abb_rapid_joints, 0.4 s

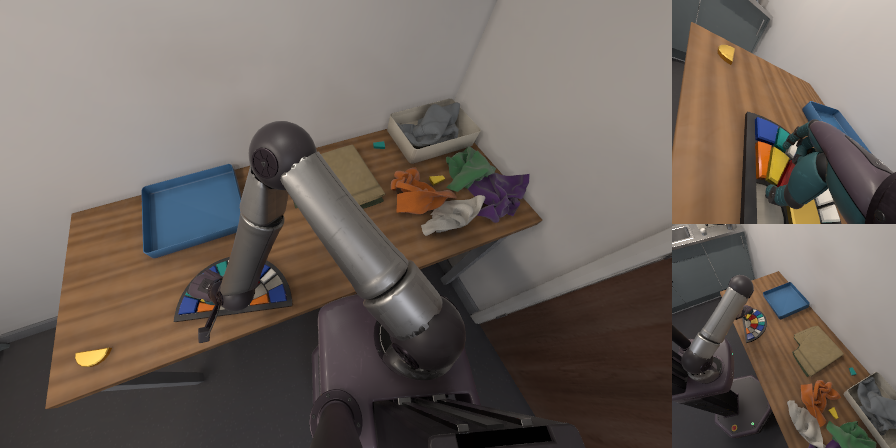R joints -41 63 35 110 27 -40 -48, 230 498 30, 8 15 -99, 41 90 17, 39, tips 15 9 124, 15 83 126, 6 43 74, -10 40 66, -22 40 59. Torso joints 755. Base. Camera 8 151 804, 49 -4 -87, -7 -100 0
MoveAbsJ [-41.2,62.8,35.3,110.3,26.5,-40.4,-48.5], vmax, fine, tool0;
g_MoveTo 39.2;
Set_thumb [15.3,9.1,124.4];
Set_index [15.4,83.5,125.5];
Set_middle [6.2,43.1,74.0];
Set_ring [-9.8,40.5,65.7];
Set_little [-21.8,39.8,58.8];
Set_torso [755.4];
Set_base [0.0,0.0,0.0];

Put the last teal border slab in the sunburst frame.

MoveAbsJ [-38.1,56.0,36.0,114.6,31.5,-39.3,-47.0], vmax, fine, tool0;
g_MoveTo 32.8;
Set_thumb [15.3,12.6,124.4];
Set_index [15.4,80.5,125.5];
Set_middle [6.2,43.2,74.0];
Set_ring [-9.8,40.6,65.9];
Set_little [-21.2,39.3,59.5];
